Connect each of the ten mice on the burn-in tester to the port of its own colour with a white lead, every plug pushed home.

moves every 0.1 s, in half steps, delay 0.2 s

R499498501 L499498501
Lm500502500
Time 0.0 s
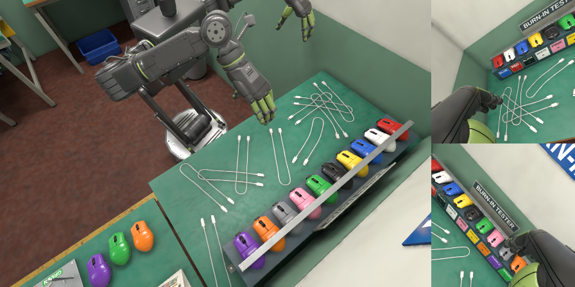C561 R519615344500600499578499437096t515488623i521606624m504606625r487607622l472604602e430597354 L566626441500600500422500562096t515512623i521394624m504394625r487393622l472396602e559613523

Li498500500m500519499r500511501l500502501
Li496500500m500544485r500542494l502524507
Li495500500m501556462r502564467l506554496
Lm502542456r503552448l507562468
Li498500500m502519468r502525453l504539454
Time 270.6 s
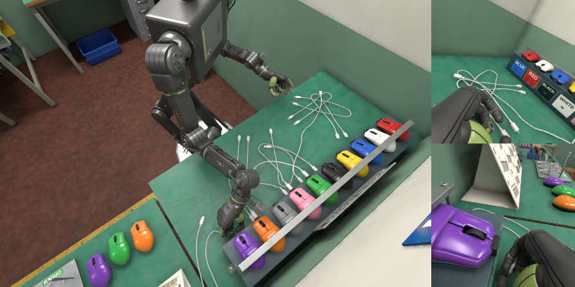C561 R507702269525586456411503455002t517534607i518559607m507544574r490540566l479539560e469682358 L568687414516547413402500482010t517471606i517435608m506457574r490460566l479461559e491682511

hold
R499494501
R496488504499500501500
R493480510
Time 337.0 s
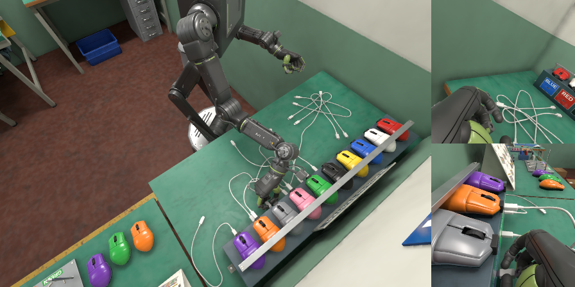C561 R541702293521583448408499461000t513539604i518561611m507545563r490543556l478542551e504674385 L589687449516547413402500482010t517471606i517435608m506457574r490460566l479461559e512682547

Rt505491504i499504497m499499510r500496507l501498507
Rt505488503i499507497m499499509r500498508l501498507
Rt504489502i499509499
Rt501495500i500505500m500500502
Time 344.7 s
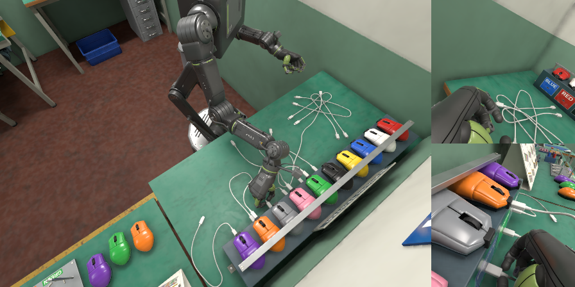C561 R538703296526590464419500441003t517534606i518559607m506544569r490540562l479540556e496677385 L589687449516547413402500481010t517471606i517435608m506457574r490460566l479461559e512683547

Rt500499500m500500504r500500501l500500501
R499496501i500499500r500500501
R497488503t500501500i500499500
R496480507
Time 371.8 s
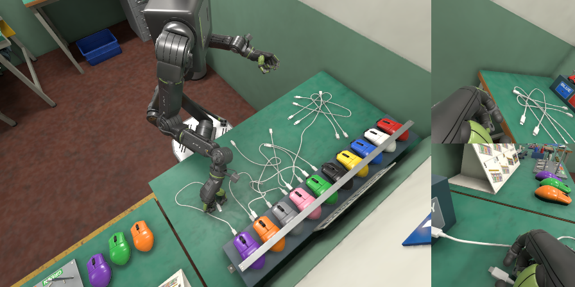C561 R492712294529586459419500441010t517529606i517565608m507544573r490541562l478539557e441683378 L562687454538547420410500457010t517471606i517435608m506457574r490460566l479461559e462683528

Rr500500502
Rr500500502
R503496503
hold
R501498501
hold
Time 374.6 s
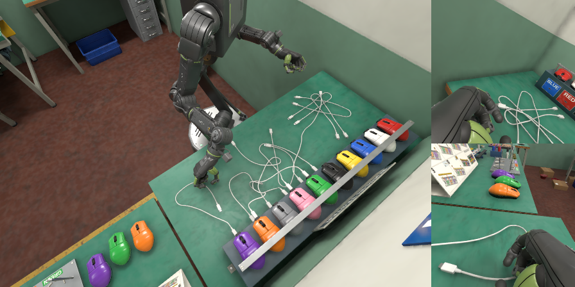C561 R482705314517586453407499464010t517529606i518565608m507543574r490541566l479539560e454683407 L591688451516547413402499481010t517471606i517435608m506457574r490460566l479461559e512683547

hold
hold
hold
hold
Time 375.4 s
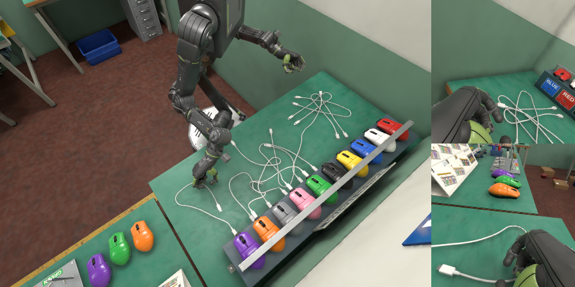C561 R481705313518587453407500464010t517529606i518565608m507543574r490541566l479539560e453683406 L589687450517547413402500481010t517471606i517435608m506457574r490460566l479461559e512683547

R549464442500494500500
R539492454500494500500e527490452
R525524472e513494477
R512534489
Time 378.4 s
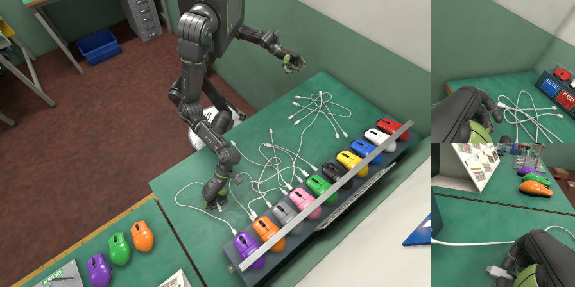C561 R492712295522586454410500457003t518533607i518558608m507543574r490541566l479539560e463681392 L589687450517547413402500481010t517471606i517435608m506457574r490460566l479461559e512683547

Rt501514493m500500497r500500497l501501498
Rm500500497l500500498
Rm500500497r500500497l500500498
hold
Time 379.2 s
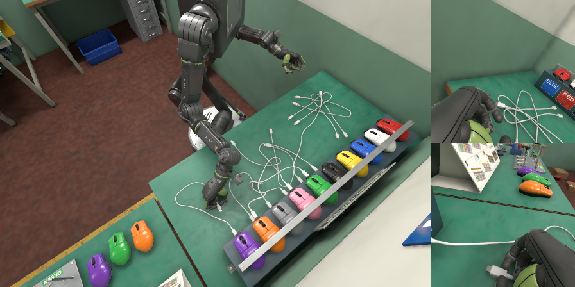C561 R492712295521587455410500457002t518534606i518558608m507544566r490541558l479540553e463681392 L589687450517547413402500481010t517471606i517435608m506457574r490460566l479461559e512683547

R529440531499494499500t500506497i501493497m500501498e496500502
R548438546499490499500r500501499e505504507
R564442555499488499500t501508497i502492496r499502499e517506508
R579444549497488500500t501509496i502491495e533504500
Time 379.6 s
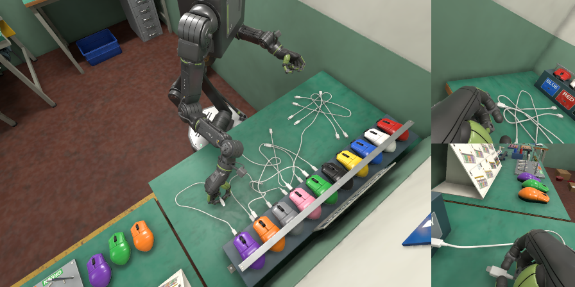C561 R496702299523586455411500454002t518534606i518558608m507545563r490542556l478542551e462681392 L589687450517547413402500481010t517471606i517435608m506457574r490460566l479461559e512683547

R590446535497488500500t501510495i502489494e546500485
R596450519499488499500t501512494i502488493e558494474
R596458503499488499500t501511495i502489494e565490470
R584472487499490499500t501506497i501493496m500501499e562486467
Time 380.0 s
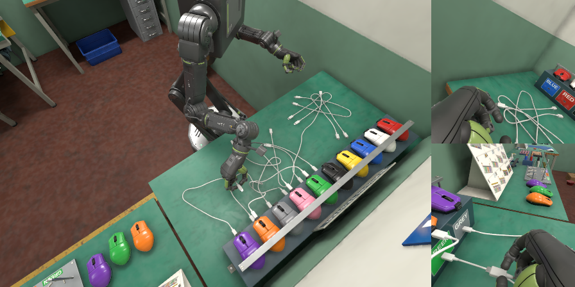C561 R514690309528585456416500446002t518534606i518558608m507545563r490543556l478542551e469682392 L589687450517547413402500481010t517471606i517435608m506457574r490460566l479461559e512683547

R570486476e554484470
R547498472
R526506475499498499500
R512504487m500500501
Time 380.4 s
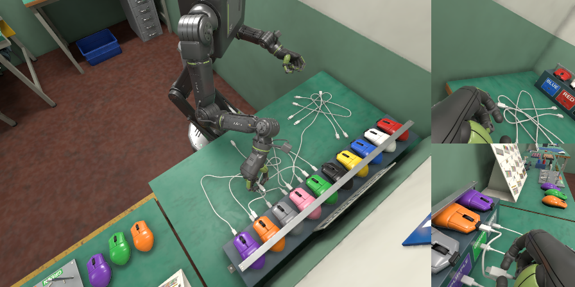C561 R532685305530585457418500442002t518534606i519557609m507546562r490543556l478542551e482679385 L590687450517547413402500481010t517471606i517435608m506457574r490460566l479461559e512683547

R503498497
hold
hold
hold
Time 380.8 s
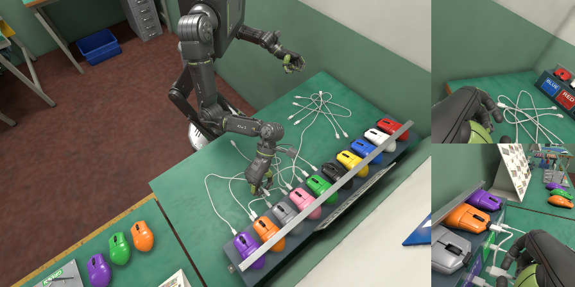C561 R534686302531584457419500441003t518534606i519557608m507546563r490543556l478542551e485678383 L590687450517547413402500481010t517471606i517435608m506457574r490460566l479461559e512683547

hold
hold
R499498504
hold
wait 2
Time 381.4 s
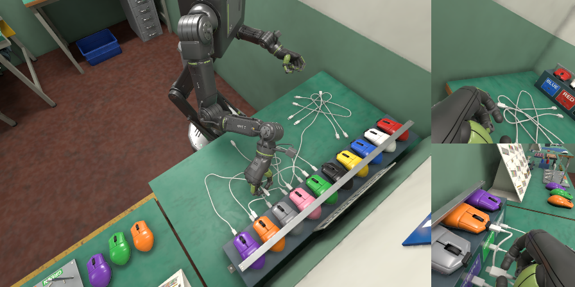C561 R534686302531584456419500441003t518534606i519557608m507546563r490543556l478542551e485678383 L590687450517547413402500481010t517471606i517435608m506457574r490460566l479461559e512683547

hold
R501498499501500501500
R509496487505504507500
R516494474506508511500
R516494474505506507500
R513496482
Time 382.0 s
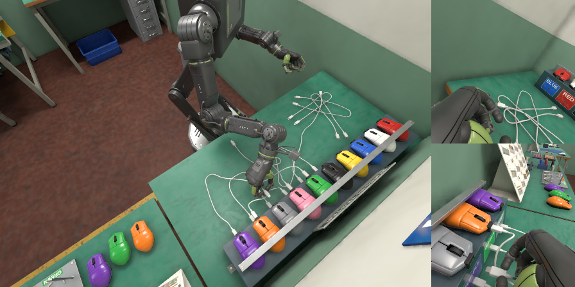C561 R534687301529586458418499442003t518534606i519557608m507546563r490543556l478542551e487677382 L589687450517547413402500481010t517471606i517435608m506457574r490460566l479461559e512683547

R509496490
R505496494
R504496496
R504496496
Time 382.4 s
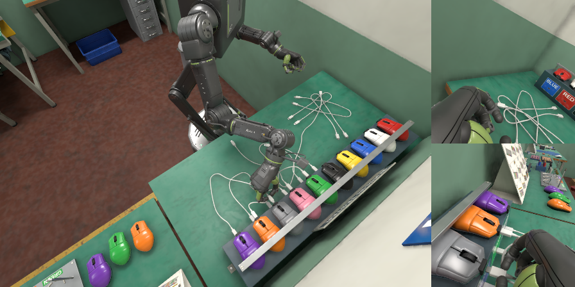C561 R537686296525588459417498445003t518534606i519557608m507546563r490543556l478542551e493673378 L590688450517547413402500481010t517471606i517435608m506457574r490460566l479461559e512683547

R504496496t501509496i502491495
Rt501510495i502490494
Rt502511495i502488494
Rt502512494i501487492
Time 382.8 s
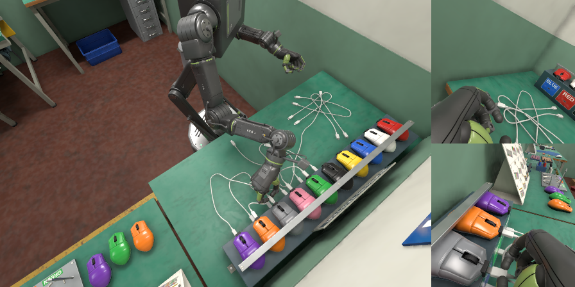C561 R538686296525588459417498445002t517534606i519558608m507546563r490543556l478542551e493673378 L589687450517547413402500481010t517471606i517435608m506457574r490460566l479461559e512683547

Rt502513493i501486491
Rt502514493i499486491
Rt503516492i499485490
R503500503503506497500t505524485i503477482m500499501r500499501
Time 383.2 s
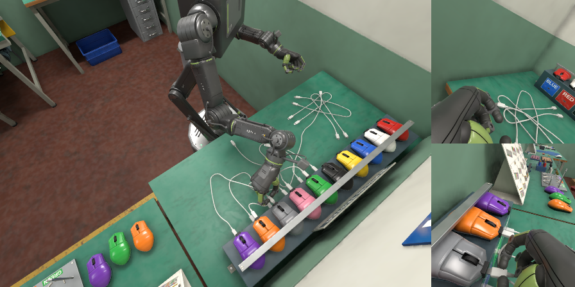C561 R538686295525587459417498445002t516535606i521557609m507546563r490543556l478542551e493673378 L589687450517547413402500481010t517471606i517435608m506457574r490460566l479461559e512683547

R504500504504516493500t506529479i505473476m500499500
R507500501503520494500i507472476
R511498497501520499500r500501500
R514498491500516500500r500501499
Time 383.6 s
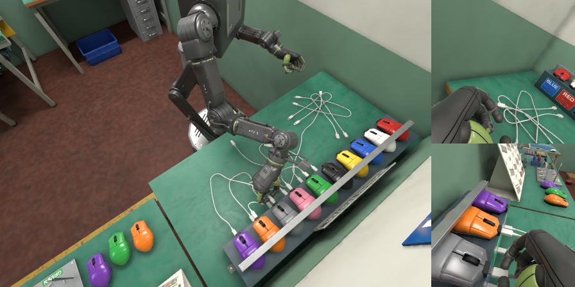C561 R538686295525587458413501451001t515535606i519558609m507545563r490542556l478542551e496672378 L589687450517547413402500481010t517471606i517435608m506457574r490460566l479461559e512683547

R514498488500512500500
R515500486500508500500
R512500487
hold
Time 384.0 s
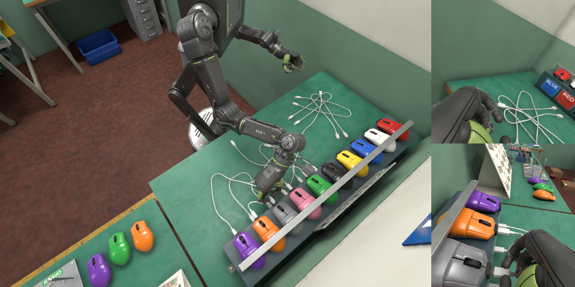C561 R539686295520588456408502462000t513538605i518560610m507545563r490543556l478542551e502669377 L589687451517547413402500481010t517471606i517435608m506457574r490460566l479461559e512683547

R503496494
R501496499
R500496500500498500500
hold
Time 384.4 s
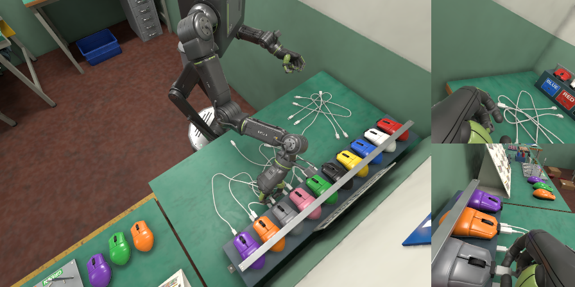C561 R540686294519588456407502463000t513539604i518560609m507545563r490543556l478542551e503668376 L589687450517547413402500481010t517471606i517435608m506457574r490460566l479461559e512683547

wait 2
R499496501
R497498503t508525481i508470475
Rt507518488i506476483m500500502r500499502l500499501
Rt505503497i502492493m500499507r500499504l500499503
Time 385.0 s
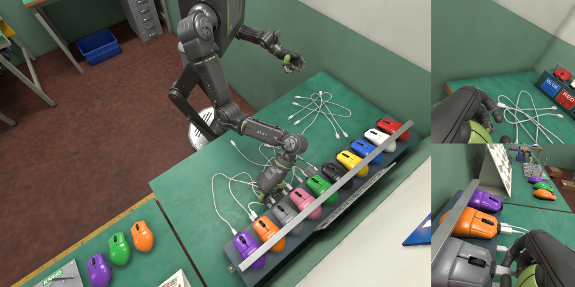C561 R540686294520588456408502462000t514538605i518560609m507545563r490543556l478542551e503669376 L590687450517547413402500481010t517471606i517435608m506457574r490460566l479461559e512683547

Rt504491501i500505498m500498508r500497507l501497506
Rt503489502i499508498m500500506r500498508l501498507
Rt502489503i499509500m499500506l501499505
Rt500495501i499505500r500500502
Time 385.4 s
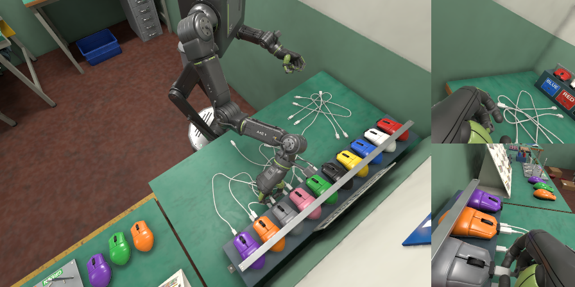C561 R540687294520588456408502462000t515537605i518559608m507544567r490542559l478541553e503669377 L590687450517547413402500481010t517471606i517435608m506457574r490460566l479461559e512683547

Rt500499500i500501500r500500501
R496498504500498500500i500499500r500500501l500500501
R492498509499488501500t500501500
R485500514499478501500
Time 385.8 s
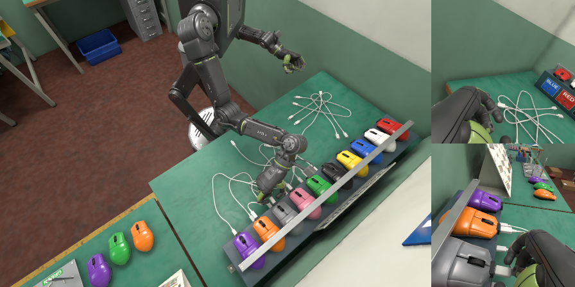C561 R540687294520588456408502462014t517526607i517568607m506543574r490540565l479539559e503669377 L590688450517547413402500481010t517471606i517435608m506457574r490460566l479461559e512683547

R481500515499474501500e448522507
R482500514499476501500
R492498509500484500500
hold
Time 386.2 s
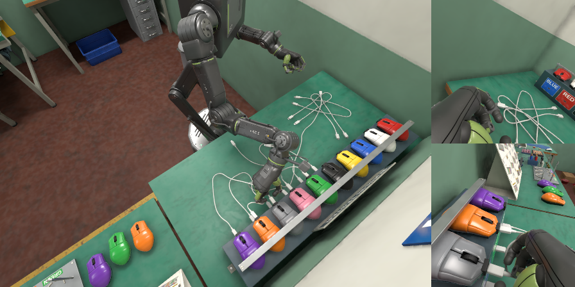C561 R538687296524588459414500450013t518527607i517567607m506543574r490540566l478539560e495673378 L590688450517547413402500481010t517471606i517435608m506457574r490460566l479461559e512683547

hold
hold
R501496501t500504500i500495501
R504496501499502499500
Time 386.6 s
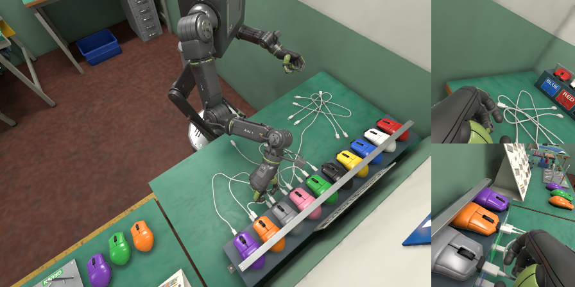C561 R537687297527588461417500444013t518527607i517567607m506543574r490540566l478539560e492674379 L590687450517547413402500481010t517471606i517435608m506457574r490460566l479461559e512683547

R504496504t500504500i501495500
Ri501494500
Rt500502500i501494500
Rt500498500i501494500
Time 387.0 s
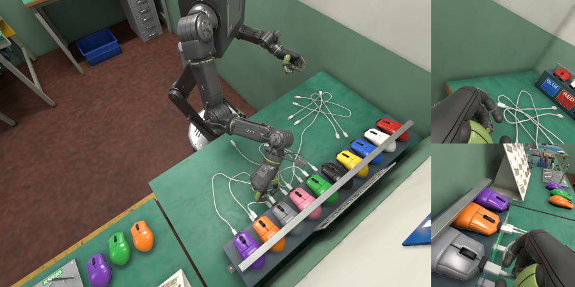C561 R538687297527587460417500444007t518531607i518563609m506543574r490540566l478539560e492674379 L590687450517547413402500481010t517471606i517435608m506457574r490460566l479461559e512683547

Rt500496500i501494500
Rt500499500i500498499
Rt500505498i500496497m500500499r500500499l501500499
Ri500496497m500500498r500500498l501501498
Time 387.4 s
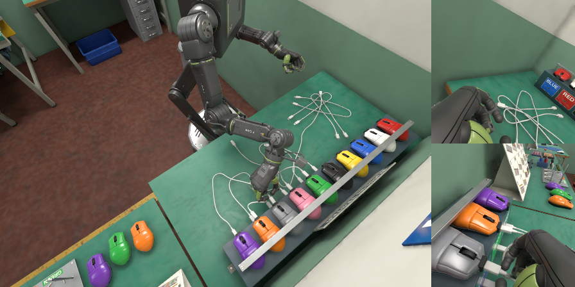C561 R538687297527587460417500444005t518530607i519557609m506543574r490540566l478539560e492674379 L590687450517547413402500481010t517471606i517435608m506457574r490460566l479461559e512683547

Rm501500497r500500497
Rt500503499i501495498l500501498
Rt500503499m500500498r500501498l500500498
Rt500504499i501494497m500500498r500501498
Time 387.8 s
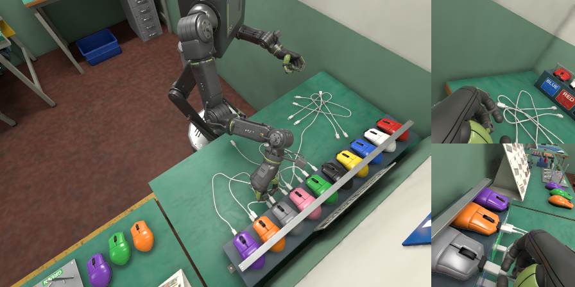C561 R538687297527587460417501444000t518534605i519555608m506543573r490540565l479539558e492674379 L589687450517547413402500481010t517471606i517435608m506457574r490460566l479461559e512683547

R500496500t500504499i501493497m500501498
R499496499t501505498m500501498l500500499
R501496496500502500500t501506498i502492496r500500499
R507496493500504500500i502492495m500500498r500500498l500501499
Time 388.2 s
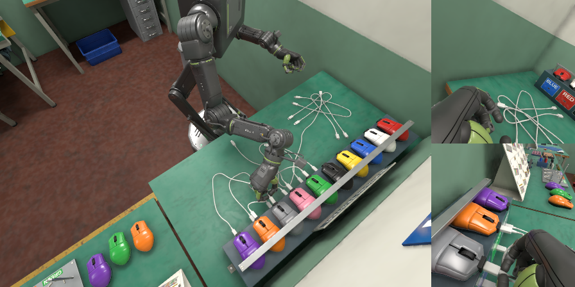C561 R537687297527587460417501444000t518537605i519554608m507543570r490541562l479540556e492674379 L589687450517547413402500481010t517471606i517435608m506457574r490460566l479461559e512683547

R511496491499504501500t501507497i502491495l500501499
R515496486t501507497i500490494
R518494486499500499500t501508497m500500499r500501499l501500499
R518492486t500509496
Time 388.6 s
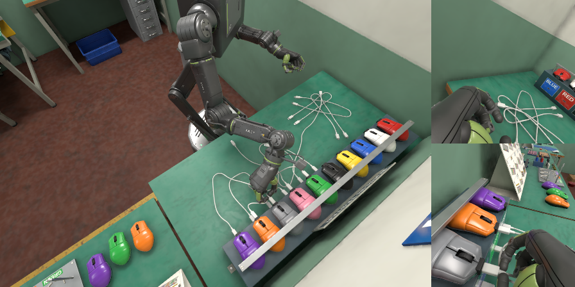C561 R536688297525588460415500448000t518537605i523553608m507544568r490541560l478541555e493673378 L589687451517547413402500481010t517471606i517435608m506457574r490460566l479461559e512683547

R514492491497494500500i499490494m500500499r500501499l500500499
R508492497497492500500t501510496i499489494m500500499l500500499
R505494497500494500500i500488493r500500499
R504496498t502510495i503487492m500500499r500500499l500500499
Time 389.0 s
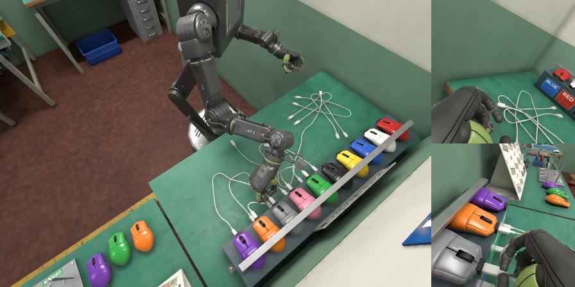C561 R537687297526587459416500446000t517538604i520553607m507544567r490542559l478541554e494673379 L589687451517547413402500481010t517471606i517435608m506457574r490460566l479461559e512683547

Rt502511495
Rt502512494i503486491m500501498r500501499l500501499
hold
R503496500t503513493i504485490r499501499
R500498503l500500499
R499498504t502508496i502491494m500500502r500499501l501499501
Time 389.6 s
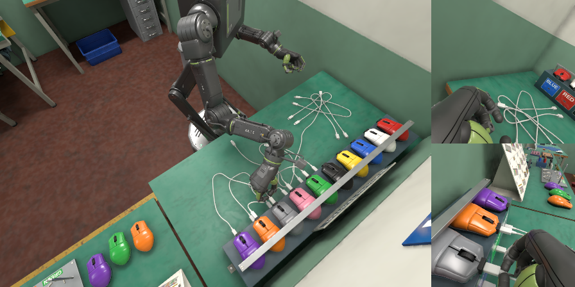C561 R537687297527588460416500445000t517539605i519553608m507545564r490543558l478541552e493674379 L589687450517547413402500481010t517471606i517435608m506457574r490460566l479461559e512683547

Rt501499500i500503498m500497504r500498504l501498504
Rt500492502i498511500m500499509r500498507
Rt500490502i498512500r500499504l501498504
R499496501t500490502i499511501m500501505r500500502l501499503
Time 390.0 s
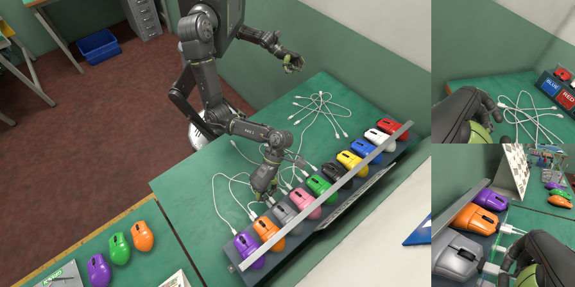C561 R537687297527588460417500445000t518538605i519555607m507543567r490541560l479540555e492674379 L590687450517547413402500481010t517471606i517435608m506457574r490460566l479461559e512683547

Rt500496500i499504500m499500502r500500502l500500502
Ri500501500l500500502
R499496501t500501500i500499500r500500502
R499488504l500500501
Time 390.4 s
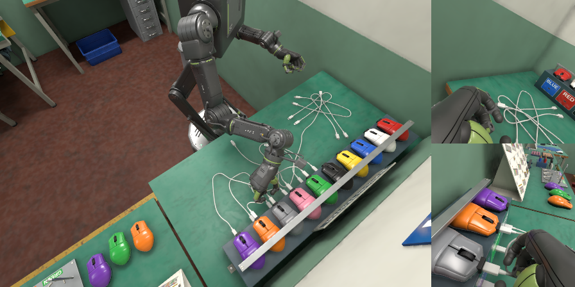C561 R537687297527588460417500445011t517528606i517566608m506544574r490541564l479539558e492674379 L590687450517547413402500481010t517471606i517435608m506457574r490460566l479461559e512683547

R495478509
R484468524i500499500r500499501
R474464541
R469466558499496499500e464518519
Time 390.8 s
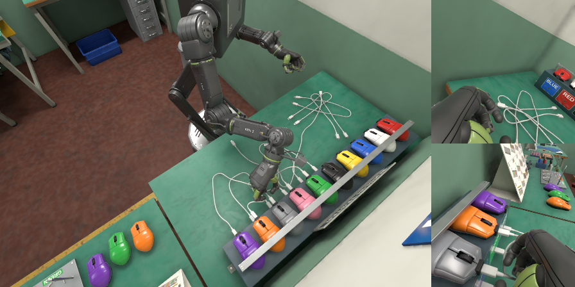C561 R536684298527588460417500445010t517529607i518565608m506543574r490541566l478539559e492674379 L590688450517547413402500481010t517471606i517435608m506457574r490460566l479461559e512683547

R471474571496492496500e455526529
R490486583490486491500e452532548
R509498592485480487500e450534565
R523506591482476481500e446530572
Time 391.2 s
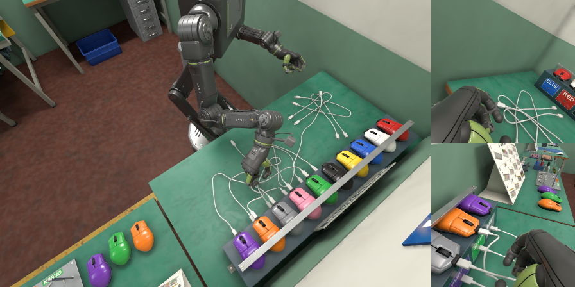C561 R530678311531586459419501441010t517529607i518565608m506543574r490540566l478539559e485678383 L589688450517547413402500481010t517471606i517435608m506457574r490460566l479461559e512683547

R533512589480472480500e440526573
R536512589480470480500e437518570
R537512587482472478500e434510567
R536512586483472477500e432500558
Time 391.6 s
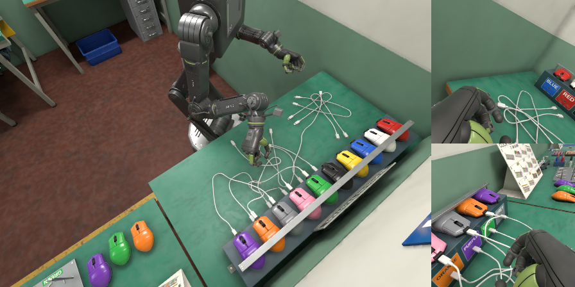C561 R537680331550574455432501426010t517529607i518565608m506543574r490540566l478539559e473684398 L589688450517547413402500481010t517471606i517435608m506457574r490460566l479461559e512683547

R536514586484470475500e427492542
R536514586486472474500e428486524
R537512584486472474500e437484519
R537512584487470475500e449486527
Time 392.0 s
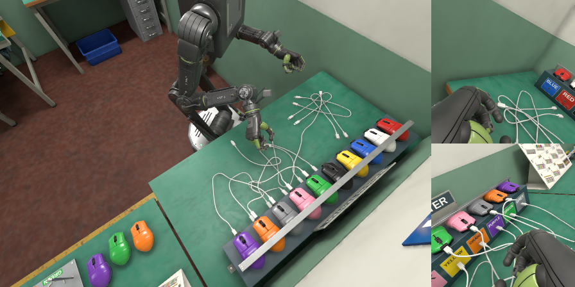C561 R546682350571558460450502413010t517529607i518565608m506543574r490540566l478539559e458685410 L589687450517547413402500481010t517471606i517435608m506457574r490460566l479461559e512683547

R537514582490472475500e459488531
R531512568490476478500e472490523
R523508550492482485500e481494515
R511504526497490492500
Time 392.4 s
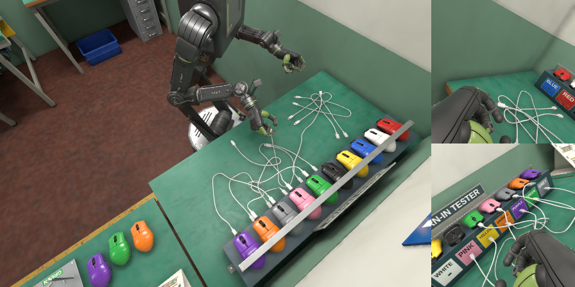C561 R554684369588540473470501405010t517529607i518565608m506543574r490540566l478539559e447682416 L589687451517547413402500481010t517471606i517435608m506457574r490460566l479461559e512683547

R505500507
hold
hold
hold
hold
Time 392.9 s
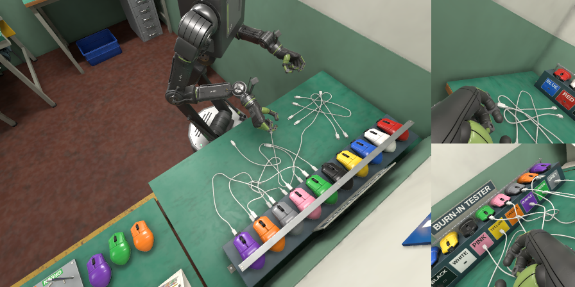C561 R557685374591534477476500403010t517529607i518565608m506543574r490540566l478539559e445681418 L589687450517547413402500481010t517471606i517435608m506457574r490460566l479461559e512683547

R501500496
hold
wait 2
B499497497
B497489487
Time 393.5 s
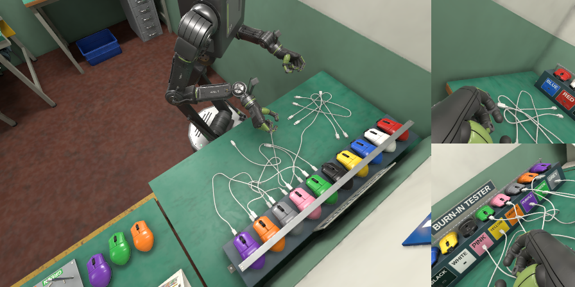C561 R557685374591534477476500403010t517529607i518565608m506543574r490540566l478539559e445681418 L589687450517547413402500481010t517471606i517435608m506457574r490460566l479461559e512683547

B494478473
B490466459
B487456447
B484449439
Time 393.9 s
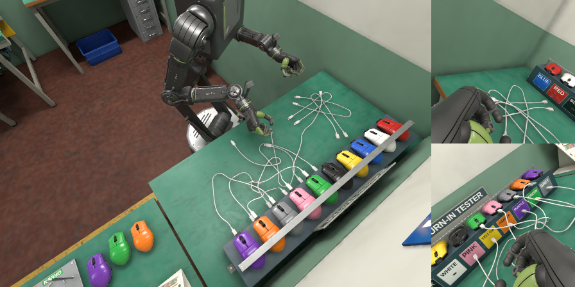C561 R547685366590534472470500405010t517529607i518565608m506543574r490540566l478539559e439681416 L584688441511546412401499487010t517471606i517435608m506457574r490460566l479461559e512683543

B482445433
B482443430
B481442429
B482445433
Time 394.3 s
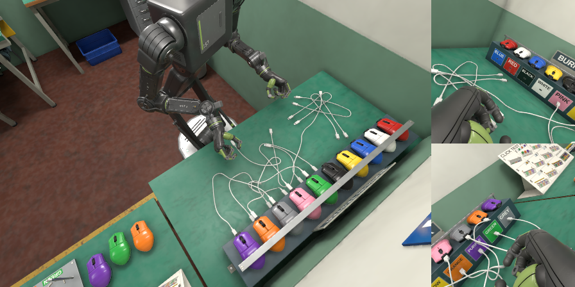C561 R508685338583534456453500412010t517529607i518565608m506543574r490540566l478539559e414681410 L559688405495547412400500506010t517471606i517435608m506457574r490460566l479461559e508683521

B484450438
B487457447
B490466458
B493477471
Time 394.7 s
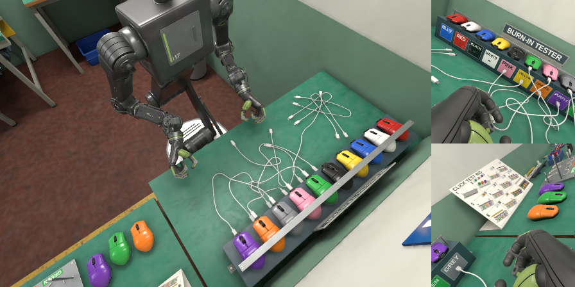C561 R463685320572534440436501423010t517529607i518565608m506543574r490540566l478539559e385681408 L525687375477547415403500526010t517471606i517435608m506457574r490460566l479461559e499683498

B496489485
hold
hold
hold
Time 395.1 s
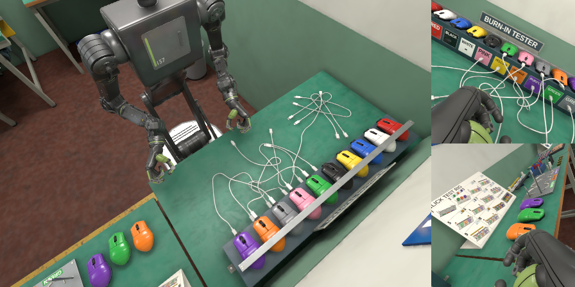C561 R445685316568534435431500428010t517529607i518565608m506543574r490540566l478539559e371681410 L512687366471547416405500533010t517471606i517435608m506457574r490460566l479461559e494683489

hold
hold
hold
hold
